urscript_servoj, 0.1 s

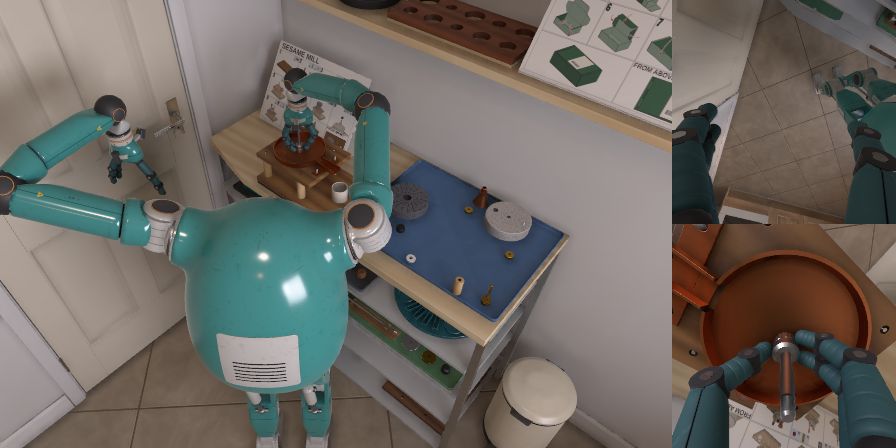R joints 116 33 -100 66 -61 79 141, 542 -38 148, 0 0 -100, 0 100 0, 22, tips 0 -20 145, 12 19 147, -12 20 146. L joints 80 121 -50 131 -57 94 -74, 251 378 239, 0 -1 -100, -35 -94 1, 126, tips 0 75 145, 12 -74 147, -12 -74 147. Torso joints 481. Base. Camera -797 -186 1198, 69 2 -73, 2 -100 0
servoj([2.0291, 0.5750, -1.7531, 1.1543, -1.0661, 1.3762, 2.4585]) # right
rq_move(210) # right
set_thumb([0.000, -0.020, 0.145]) # right
set_index([0.012, 0.019, 0.147]) # right
set_middle([-0.012, 0.020, 0.146]) # right
servoj([1.3926, 2.1091, -0.8650, 2.2929, -0.9966, 1.6354, -1.2951]) # left
rq_move(0) # left
set_thumb([0.000, 0.075, 0.145]) # left
set_index([0.012, -0.074, 0.147]) # left
set_middle([-0.012, -0.074, 0.147]) # left
set_torso([0.481])
set_base([0.000, 0.000, 0.0000])

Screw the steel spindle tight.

servoj([1.9961, 0.5762, -1.6907, 1.1460, -1.1185, 1.4119, 1.9911]) # right
rq_move(201) # right
set_thumb([0.000, -0.021, 0.145]) # right
set_index([0.012, 0.022, 0.147]) # right
set_middle([-0.012, 0.023, 0.146]) # right
set_base([0.000, 0.000, 0.0001])
